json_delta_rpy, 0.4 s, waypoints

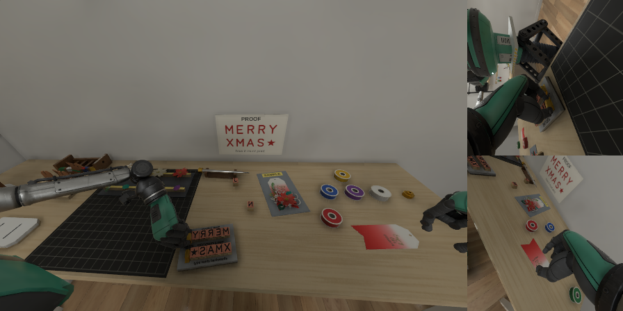R 423 -328 138, 1 0 -100, 70 71 1, 18, tips 15 24 124, 16 70 126, 6 44 74, -10 40 66, -22 39 60. L 316 238 29, 25 -52 -82, 91 40 2, 7, tips 15 -31 124, 15 -61 125, 6 -45 63, -10 -43 56, -22 -42 51. Base. Head 17 29. Camera 139 27 471, 78 26 -57, 29 -95 -3

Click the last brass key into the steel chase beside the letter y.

{"right": {"position": {"x": 0.4, "y": 0.2, "z": -0.4}, "thumb": {"thumb_x": -0.2, "thumb_y": -0.2, "thumb_z": 0.0}, "index": {"index_x": -0.1, "index_y": -1.1, "index_z": 0.0}, "middle": {"middle_x": -0.3, "middle_y": 0.2, "middle_z": 0.0}, "ring": {"ring_x": -0.1, "ring_y": 0.0, "ring_z": -0.3}, "little": {"little_x": 0.2, "little_y": 0.0, "little_z": 0.1}}, "left": {"position": {"x": -0.7, "y": 0.6, "z": -11.7}, "rotation": {"roll": 0.2, "pitch": 0.1, "yaw": 0.0}, "grip": 0.00, "thumb": {"thumb_x": 1.9, "thumb_y": -9.7, "thumb_z": -3.2}, "index": {"index_x": 1.7, "index_y": 10.8, "index_z": -3.2}, "middle": {"middle_x": -0.1, "middle_y": -0.1, "middle_z": 0.1}, "ring": {"ring_x": -0.1, "ring_y": 0.7, "ring_z": 0.3}, "little": {"little_x": 0.3, "little_y": -0.1, "little_z": 0.0}}, "base": {"forward": 0.0, "left": 0.1, "turn_left": 0.0}}
